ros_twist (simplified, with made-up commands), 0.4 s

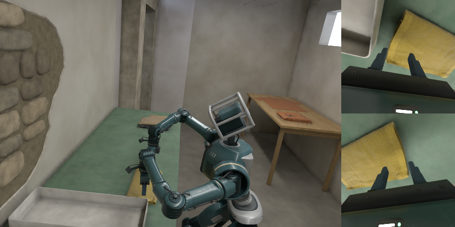R 456 -129 78, 0 10 -99, -14 -99 -10, 52. L 456 138 77, 1 -9 -100, 15 -98 9, 53. Base. Camera 326 1239 866, 3 -95 -31, -99 -6 10

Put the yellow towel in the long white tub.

right_twist: {linear: {x: 0.022, y: -0.002, z: -0.021}, angular: {x: 0.02, y: -0.04, z: 0.31}}
right_gripper: {position: 0.055}
left_twist: {linear: {x: 0.023, y: 0.002, z: -0.021}, angular: {x: -0.03, y: -0.02, z: -0.31}}
left_gripper: {position: 0.053}
cmd_vel: {linear: {x: 0.000, y: 0.000}, angular: {z: 0.000}}
